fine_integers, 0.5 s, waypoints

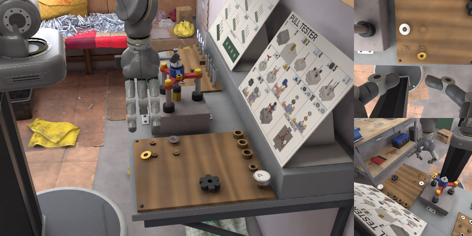R 365 -217 160, 1 1 -100, -16 -99 -1, 44, tips 0 -36 160, 30 125 157, 0 31 160, -30 124 157. Camera 220 -1124 716, 22 81 -55, 97 -26 0
36537,-21729,16031,-31252,2543,-98,4378,0,-3572,16046,3034,12457,15716,0,3136,16001,-3034,12426,15718

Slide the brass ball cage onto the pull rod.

35925,-24962,11598,-31347,1429,-101,4320,0,-3642,16136,3034,12231,15867,0,2821,15880,-3034,12126,16003
